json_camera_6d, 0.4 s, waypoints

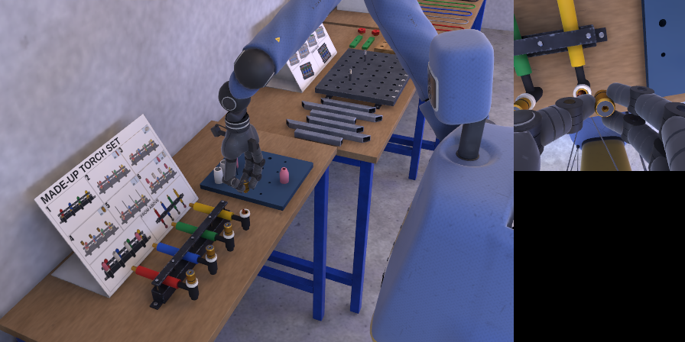R -34 32 1446, 7 79 61, 62 -51 59, 7, tips 0 -14 176, 15 17 178, -15 14 177. Base. Camera 998, -5 -81 -58
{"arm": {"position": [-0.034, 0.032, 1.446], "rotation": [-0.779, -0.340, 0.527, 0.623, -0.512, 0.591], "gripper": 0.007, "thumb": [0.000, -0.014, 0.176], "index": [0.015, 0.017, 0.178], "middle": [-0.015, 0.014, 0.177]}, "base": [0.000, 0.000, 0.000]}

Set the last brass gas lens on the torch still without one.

{"arm": {"position": [-0.041, 0.066, 1.429], "rotation": [-0.893, -0.228, 0.387, 0.445, -0.568, 0.692], "gripper": 0.000, "thumb": [0.000, -0.004, 0.172], "index": [0.015, 0.008, 0.175], "middle": [-0.015, 0.007, 0.175]}, "base": [0.000, 0.001, 0.000]}
